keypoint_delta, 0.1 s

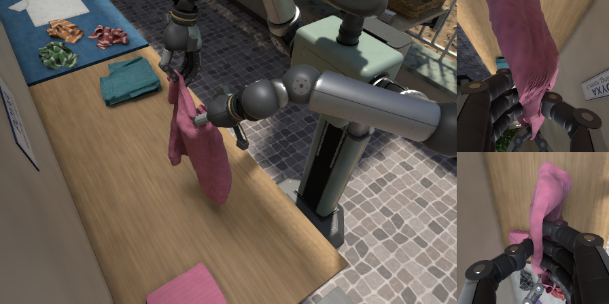R -135 511 676, -21 97 -14, 81 25 54, 0, tips 0 -5 142, 23 11 147, 0 11 146, -23 11 147. L -65 569 583, -55 68 48, -78 -20 -60, 1, tips 0 7 142, 23 -12 147, 0 -12 146, -23 -12 147. Base. Camera 1898, -1 77 64, 100 1 0

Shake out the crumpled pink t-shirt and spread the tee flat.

R500500501500500499500500499t500509495i500500500m500485493r500500500 L500500500487497490513503510t500515503i500495500m500494501r500494500 B500500500
